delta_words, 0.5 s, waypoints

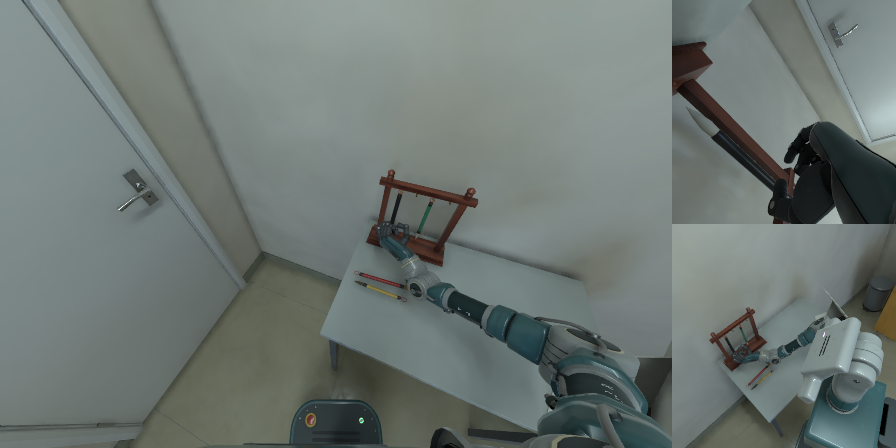R 192 555 495, 21 -32 92, -97 0 23, 11, tips 17 28 107, 17 65 108, 6 44 74, -10 40 66, -22 39 59. Base. Camera 745, 0 76 66, 100 0 0

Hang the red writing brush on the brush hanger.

R right 0 open 38t500469518i498535517m500500500r500500500l500499499 B499500500
